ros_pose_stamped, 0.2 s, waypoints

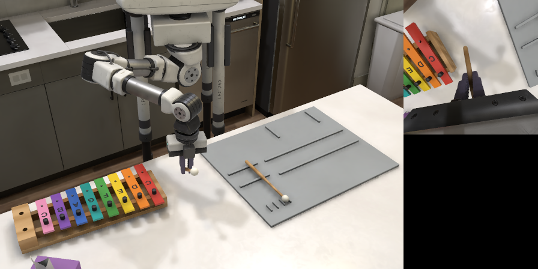R 675 -47 136, -3 -3 -100, -8 100 -3, 10. Base. Camera 1741 -162 1041, -80 12 -59, 15 99 0
pose: {position: {x: 0.6753, y: -0.0471, z: 0.1358}, orientation: {x: 0.038, y: -0.999, z: 0.013, w: 0.015}}
gripper: {position: 0.0102}
base: {forward: 0.0000, left: 0.0000, turn_left: 0.000}

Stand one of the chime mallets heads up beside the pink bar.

pose: {position: {x: 0.6881, y: -0.1030, z: 0.1487}, orientation: {x: -0.002, y: -0.998, z: 0.010, w: -0.065}}
gripper: {position: 0.0003}
base: {forward: 0.0002, left: -0.0004, turn_left: -0.001}
